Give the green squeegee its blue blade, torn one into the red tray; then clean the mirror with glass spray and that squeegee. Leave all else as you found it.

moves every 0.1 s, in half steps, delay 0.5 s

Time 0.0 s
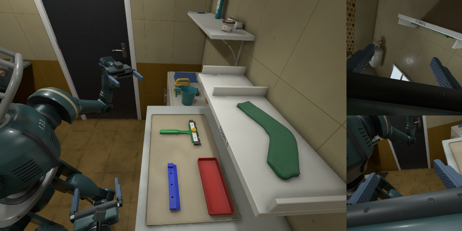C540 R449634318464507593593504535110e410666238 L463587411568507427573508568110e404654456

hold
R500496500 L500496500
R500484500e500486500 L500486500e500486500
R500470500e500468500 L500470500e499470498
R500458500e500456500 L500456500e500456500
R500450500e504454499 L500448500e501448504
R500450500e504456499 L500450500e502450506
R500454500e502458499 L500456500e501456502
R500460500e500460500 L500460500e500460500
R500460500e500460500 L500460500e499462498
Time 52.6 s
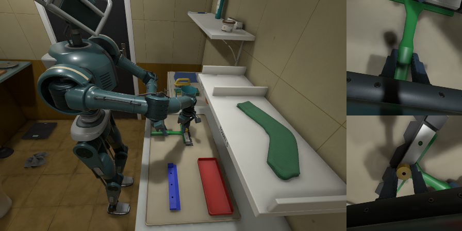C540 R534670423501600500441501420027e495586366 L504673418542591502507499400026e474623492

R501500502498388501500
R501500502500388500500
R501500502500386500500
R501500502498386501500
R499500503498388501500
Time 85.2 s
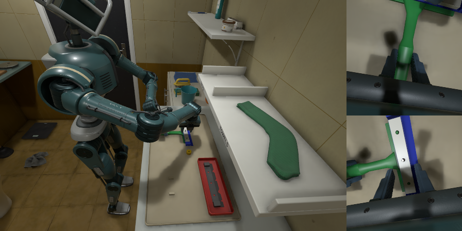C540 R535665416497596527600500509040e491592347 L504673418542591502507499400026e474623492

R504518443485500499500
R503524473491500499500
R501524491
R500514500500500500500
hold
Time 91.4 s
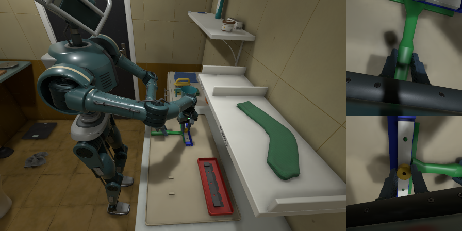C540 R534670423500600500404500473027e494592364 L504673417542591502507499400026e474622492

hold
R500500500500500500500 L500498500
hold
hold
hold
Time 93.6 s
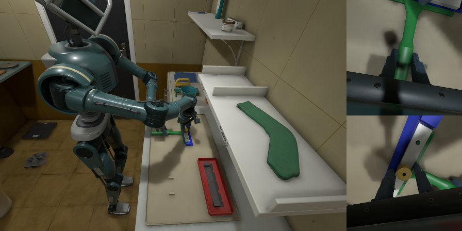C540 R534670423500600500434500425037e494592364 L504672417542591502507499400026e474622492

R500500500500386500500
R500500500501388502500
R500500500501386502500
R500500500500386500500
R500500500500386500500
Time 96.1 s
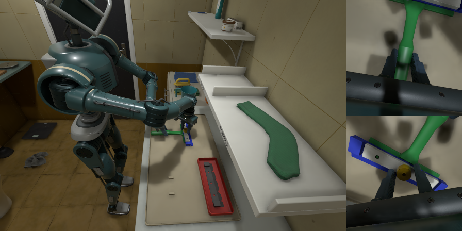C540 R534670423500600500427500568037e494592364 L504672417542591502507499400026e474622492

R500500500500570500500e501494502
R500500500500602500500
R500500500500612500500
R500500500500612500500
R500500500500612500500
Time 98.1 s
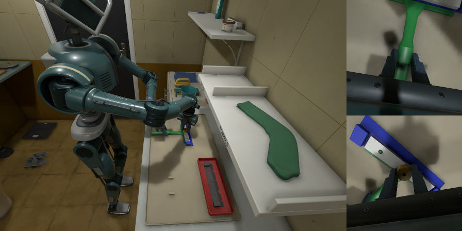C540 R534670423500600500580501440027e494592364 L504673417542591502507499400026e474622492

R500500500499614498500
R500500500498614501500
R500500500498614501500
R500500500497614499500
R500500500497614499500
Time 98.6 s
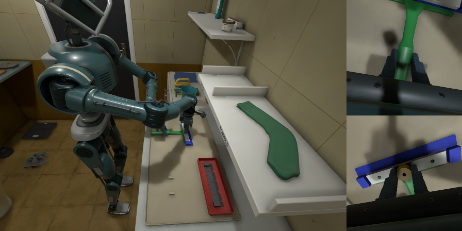C540 R534670423500600500489500401027e494593364 L504672417542591502507499400026e474622493

R500500500500612500500
R500500500500614500500
R500498500500590500500
R500498500500546500500
hold
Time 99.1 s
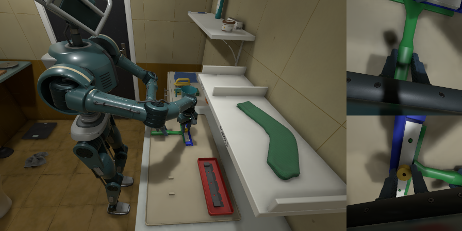C540 R534670423500600500408500460027e494592364 L504672417542591502507499400026e474622493

hold
R500500500500500500510
R500500500500500500509
hold
hold
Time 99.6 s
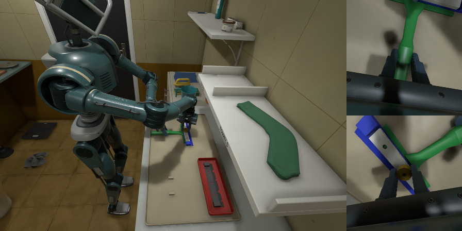C540 R534670423500600500405500530027e494593364 L504672418542591502507499400026e474622492

R500500500500492500500
R500500500500454500500
R500500500500412500500
R500500500500390500500
R500500500500386500500
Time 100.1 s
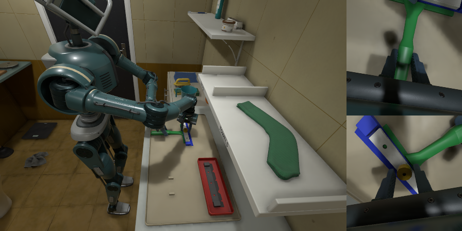C540 R534670423500600500405500530036e494593364 L504672417542591502507499400026e474622492

R500500500500386500500
R500500500498388501500
R500500500498388501500
R500500500500386500500
R500500500501386502500
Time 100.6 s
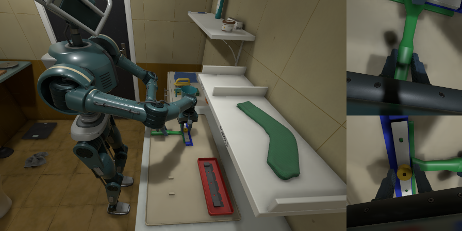C540 R534670423500600500406500467036e494593364 L504672417542591502507499400026e474622492

R500500500501388502500
R500500500500386500500
R500500500500386500500
R500498500500386500500
R500498500501388502500
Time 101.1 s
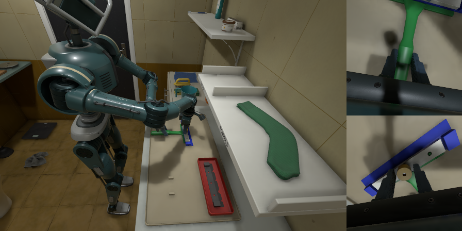C540 R534671423500600500481500402036e494593364 L504672418542591502507499400026e474622492

R500500500501388502500
R500500500500386500500
R500500500500386500500e499492498
R500500500500386500500
R500500500501388502500
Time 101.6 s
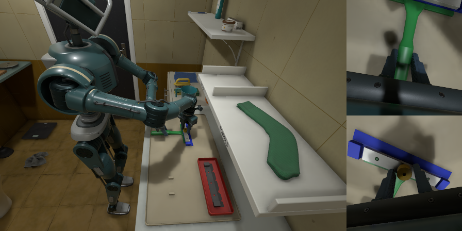C540 R534670423500600500575500434036e494592364 L504672418542591502507499400026e474622492

R497502499501386502500
R499500498500386500500
R500500500500386500500
R500500500500388500500
R500500500501388502500
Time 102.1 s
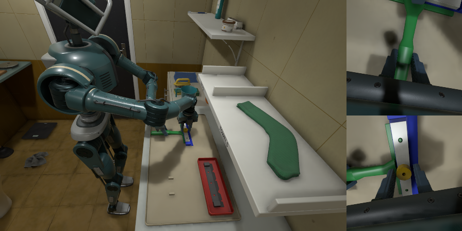C540 R534670423500600500595500531036e494591364 L504672418542591502507499400026e474622492

R500500500498388501500
R500500500500388500500
R500500500500386500500
R500500500500394500500
R500500500500434500500
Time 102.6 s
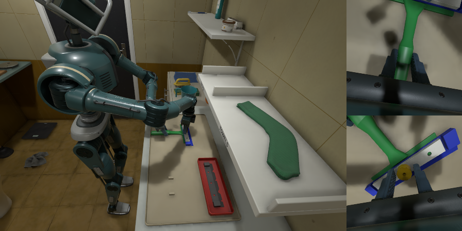C540 R534670423500600500520500598036e494591364 L504672417542591502507499400026e474622492

R500500500500474500500
hold
R500500500500500500464
hold
hold
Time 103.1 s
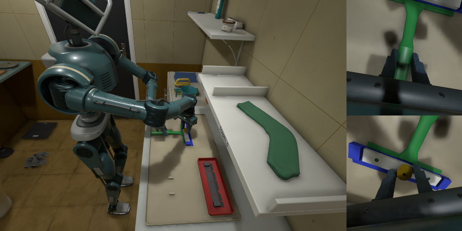C540 R534670423500600500430500571036e494591364 L504672417542591502507499400026e474622492

hold
R500500500500508500500
R500500500500548500500
R500500500500588500500
R500500500500608500500
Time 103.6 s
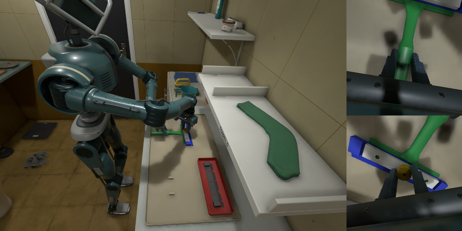C540 R534670422500600500427500568027e494591364 L504672417542591502507499400026e474622492

R500500500500614500500e501494502
R500500500500614500500
R500500500500612500500
R500500500499614498500
R500500500499614498500
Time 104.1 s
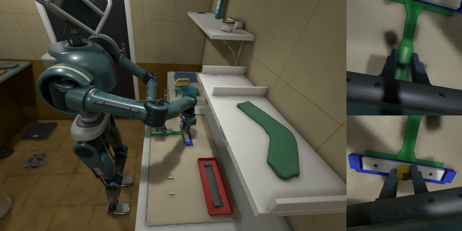C540 R534670423500600500462500592027e494592364 L504672417542591502507499400026e474622492

R500500500500614500500
R500500500500612500500
R500500500499612498500
R500500500499614498500
R500500500499614498500
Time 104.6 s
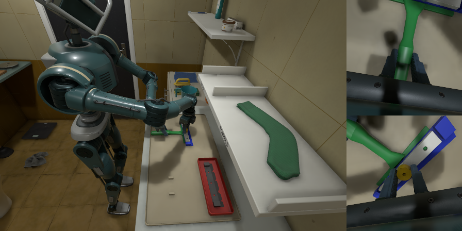C540 R534670423500600500561500579027e494591364 L504672417542591502507499400026e474622492

R500500500499614498500
R500500500499612498500e503492501
R500500500499614498500
R500498500499612498500
R500500500497614499500
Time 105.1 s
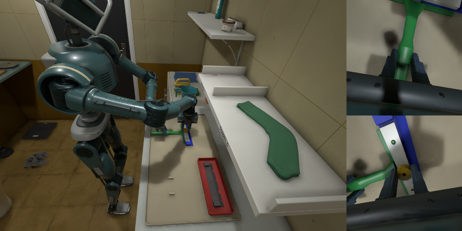C540 R534671423499600500599501487027e494592364 L504673417542591502507499400026e474622492

R500500500497612499500
R500500500499614498500
R500500500499614498500
R499500498498614501500
R500500500498614501500
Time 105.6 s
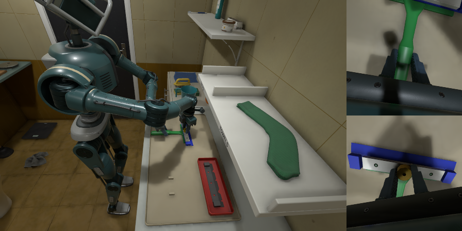C540 R534670423500600501539501408027e494591364 L504672417542591502507499400026e474622492

R500498500497614499500
R500498500497614499500
R500500500500612500500
R500500500500612500500
R500498500500606500500
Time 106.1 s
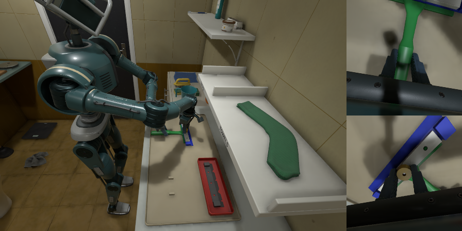C540 R534671423500600501440500420027e494592364 L504672417542591502507499400026e474622493

R500498500500568500500
R500500500500526500500
R500500500
hold
R500498500500500500510
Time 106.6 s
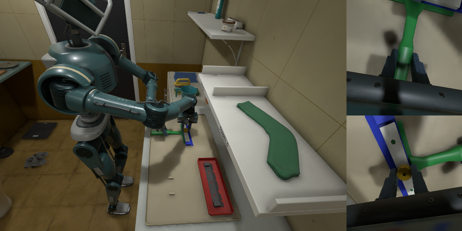C540 R534671423500600500401500510027e494593364 L504672418542591502507499400026e474622492

hold
hold
hold
R500500500498492501500
R500500500498454501500
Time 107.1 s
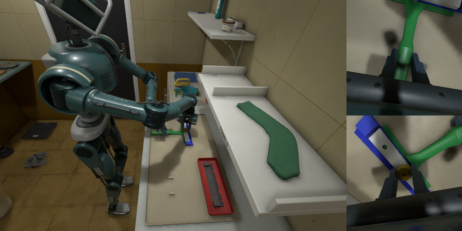C540 R534671422500600500405500530027e494593364 L504672418542591502507499400026e474622492

R498500501500412500500
R498500501500392500500
R500500500500386500500
R500500500501386502500
R500500500501386502500
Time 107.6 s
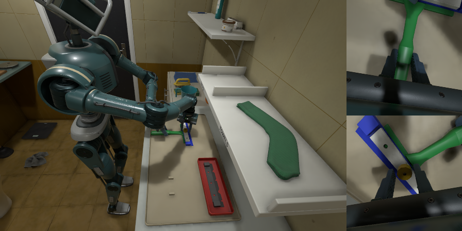C540 R534670423500600500403500525037e494593364 L504673417542591502507499400026e474622492

R500500500500388500500
R500500500500386500500
R500500500500386500500
R500500500500386500500e500494500
R500500500500386500500
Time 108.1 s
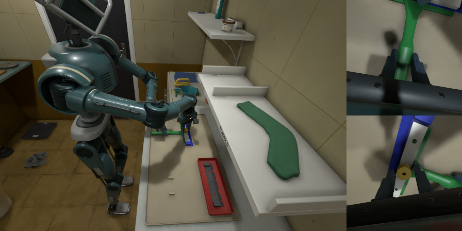C540 R534670423500600500427500432037e494593364 L504673417542591502507499400026e474622492

R500500500500386500500
R500500500501388502500
R502500499501388502500
R500500500500386500500
R500500500500386500500
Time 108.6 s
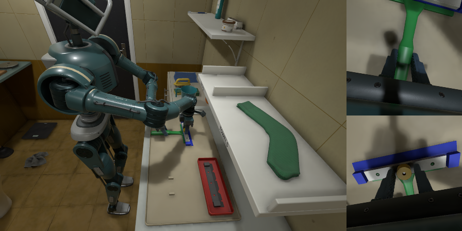C540 R534670423500600500522500402037e494592364 L504672418542591502507499400026e474622492

R500500500500386500500
R500500500500388500500
R500500500500386500500
R499500498501386502500
R500500500501386502500
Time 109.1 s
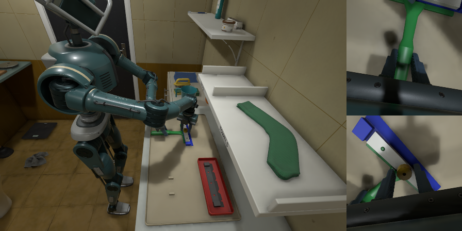C540 R534670423500600500595500470037e494592364 L504673417542591502507499400026e474622492

R500500500500386500500
R500500500500386500500
R500500500500388500500
R500500500500388500500
R500500500500386500500
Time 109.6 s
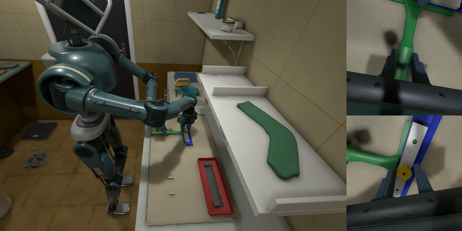C540 R534670422500600500575500567037e494592364 L504672417542591502507499400026e474622492

R500500500498386501500
R500500500498394501500
R500500500500434500500
R499500498500474500500
hold
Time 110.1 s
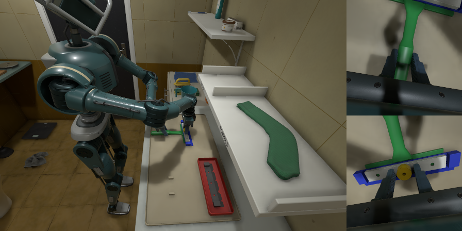C540 R534670423500600500480500598037e494592364 L504672417542591502507499400026e474622492

R500500500500500500463
hold
hold
hold
R500500500500508500500
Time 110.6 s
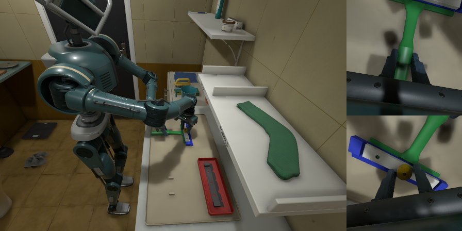C540 R534670422500600500427500568037e494592364 L504672417542591502507499400026e474622492

R500500500500548500500
R500500500500590500500e500496500
R500500500500610500500
R500500500500612500500
R500500500500612500500
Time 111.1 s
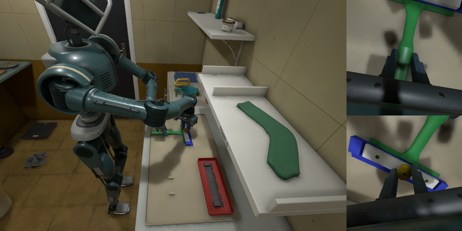C540 R534670423500600500427500568027e494592364 L504672417542591502507499400026e474622492

R500500500499612498500
R500500500499614498500
R500500500499614498500
R500500500499614498500e499494498
R500500500499614498500
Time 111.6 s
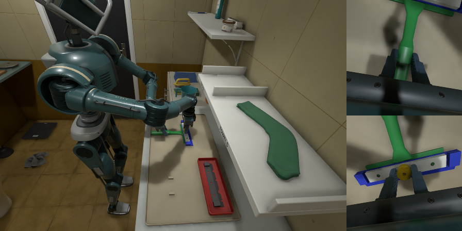C540 R534670423500600500503500600026e494591364 L504672417542591502507499400026e474622492

R500500500499614498500
R500500500499614498500
R500500500499614498500
R500500500499614498500
R500500500499614498500
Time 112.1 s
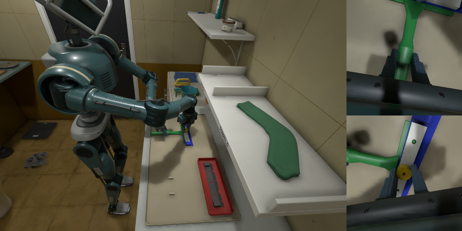C540 R534670423500600500588500548026e494592364 L504672417542591502507499400026e474622492

R500500500499612498500
R500500500499612498500
R500500500499612498500
R500500500497614499500e501494504
R500500500497614499500
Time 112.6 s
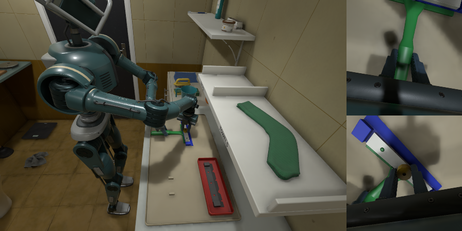C540 R534670423499600500585501448026e494592364 L504673417542591502507499400026e474622492

R500500500497612499500
R500500500497612499500
R500500500500614500500
R500500500500614500500
R500498500498614501500
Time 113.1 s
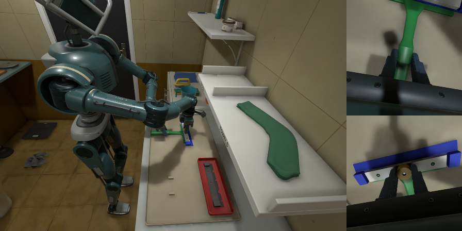C540 R534671423500600501498501400026e494592364 L504673417542591502507499400026e474622493

R500498500498614501500
R500498500500614500500
R500500500500606500500
R500500500500568500500
R500498500498526501500
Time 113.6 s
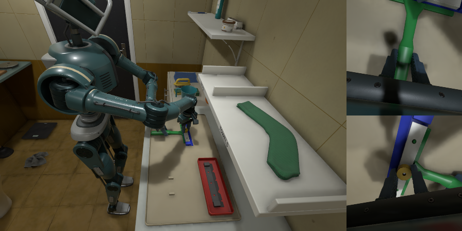C540 R534671423500600501413500451026e494593364 L504672418542591502507499400026e474622492

hold
hold
R500500500500500500510
hold
hold
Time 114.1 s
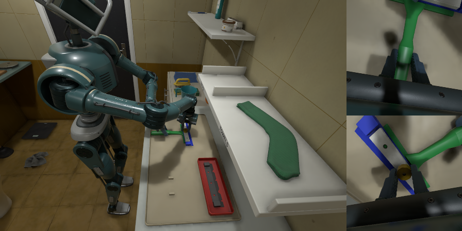C540 R534671422500600500405500530026e494593364 L504672418542591502507499400026e474622492

hold
R498500501500492500500
R498500501500454500500
R500500500500412500500
R502500499500390500500
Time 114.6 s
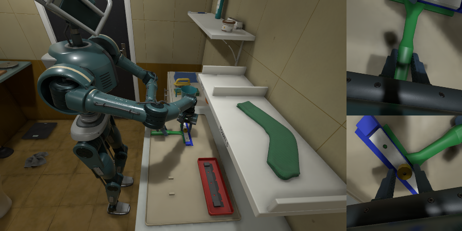C540 R534670423500600500405500531036e494593364 L504673418542591502507499400026e474622492

R500500500500388500500
R500500500498388501500e501490504
R499500498498386501500
R500500500501386502500
R500500500501386502500
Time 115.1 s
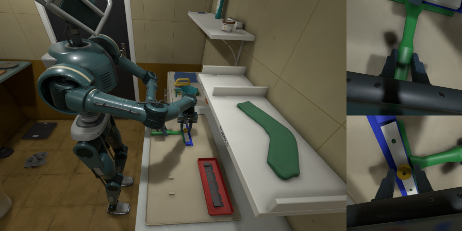C540 R534670423500600500401500488036e494593364 L504673418542591502507499400026e474622492

R500500500500386500500
R500500500500386500500
R500500500500386500500
R500500500500388500500
R500500500500388500500
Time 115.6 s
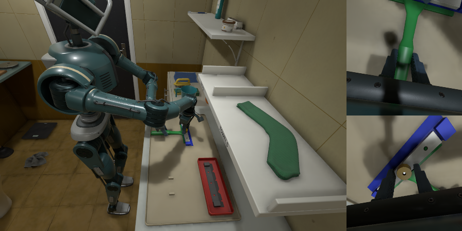C540 R534670423500600500460500408036e494592364 L504673418542591502507499400026e474622492

R499500498501386502500
R499500498501386502500
R500500500500386500500
R500500500500386500500
R500500500500386500500
